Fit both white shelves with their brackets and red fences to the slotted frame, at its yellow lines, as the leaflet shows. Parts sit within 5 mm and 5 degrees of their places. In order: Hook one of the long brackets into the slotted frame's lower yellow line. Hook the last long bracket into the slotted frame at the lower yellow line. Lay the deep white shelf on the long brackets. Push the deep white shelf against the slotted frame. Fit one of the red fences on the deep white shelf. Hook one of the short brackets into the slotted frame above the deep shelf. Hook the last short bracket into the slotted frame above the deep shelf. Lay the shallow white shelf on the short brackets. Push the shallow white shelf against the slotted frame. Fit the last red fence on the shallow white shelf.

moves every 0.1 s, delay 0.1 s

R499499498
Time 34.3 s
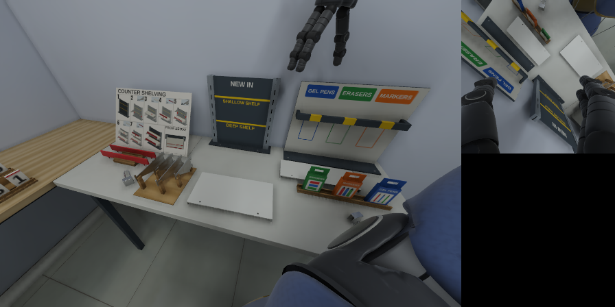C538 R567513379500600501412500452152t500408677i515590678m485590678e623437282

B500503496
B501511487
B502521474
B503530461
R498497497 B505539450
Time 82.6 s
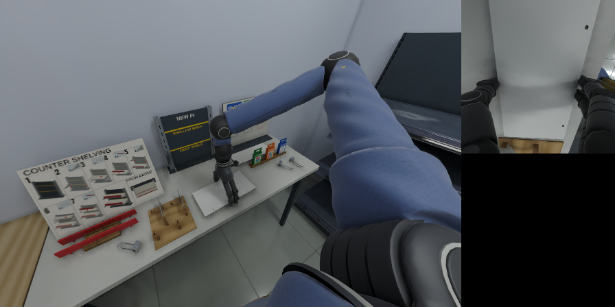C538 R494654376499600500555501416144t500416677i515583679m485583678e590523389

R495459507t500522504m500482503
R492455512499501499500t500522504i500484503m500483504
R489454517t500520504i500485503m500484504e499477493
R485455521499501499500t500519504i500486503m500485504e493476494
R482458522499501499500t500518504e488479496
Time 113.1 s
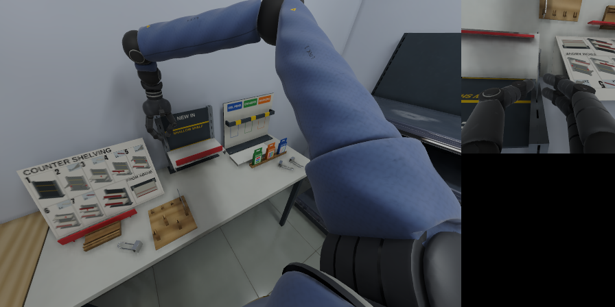C538 R421591410491600504414494449014t500481676i515517678m485518678e535487380

R518487460e518482491
R520506456501500499500e519497500
R520520458500500498500e515506505
R517529460e510511507
R515533463500500499500
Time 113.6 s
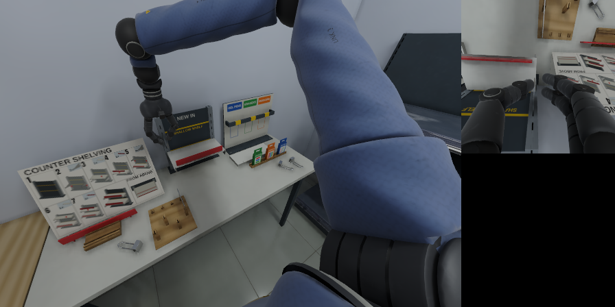C538 R431590389493600506414497449013t500481676i515517678m485517678e544480377

R514536464500499499500
R514537465500499498500
R514538467e496516509
R513539468500500499500
R512540470501500499500
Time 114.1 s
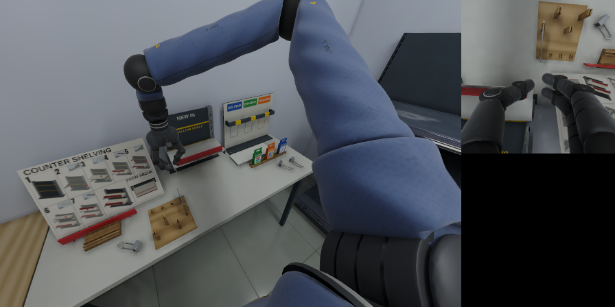C538 R439608372495600507414499448013t500481676i515517678m485517678e544486381

R511541472
R509539477e493531514
R506536483
R503529490
R501520496500500499500
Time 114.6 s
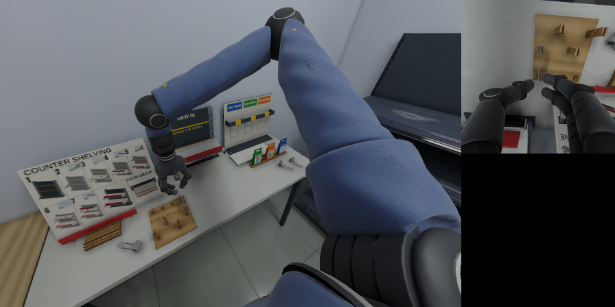C538 R444631359496600508414500448013t500481676i515517678m485517678e539500387

R500510498
hold
hold
hold
hold
